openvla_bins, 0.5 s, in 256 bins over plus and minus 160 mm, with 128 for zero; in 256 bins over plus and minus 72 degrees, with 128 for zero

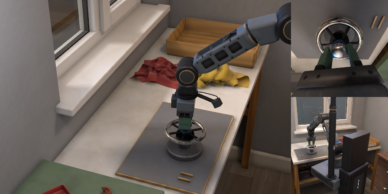R 132 80 1544, 1 84 54, -17 53 -83, 43. Base. Camera 1018, -1 -85 -53

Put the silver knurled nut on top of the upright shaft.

129 135 132 128 128 128 87 128 128 128
